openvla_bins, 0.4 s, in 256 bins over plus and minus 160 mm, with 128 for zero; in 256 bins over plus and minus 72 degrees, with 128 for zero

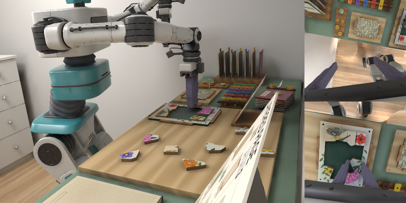R 159 5 1128, 7 95 29, 45 -29 84, 40. L 75 -293 1428, 7 95 30, -15 30 -94, 128. Base. Camera 1203, -7 -95 -30

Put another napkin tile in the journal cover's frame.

128 131 129 128 128 128 60 128 128 128 128 128 128 255 128 128 128
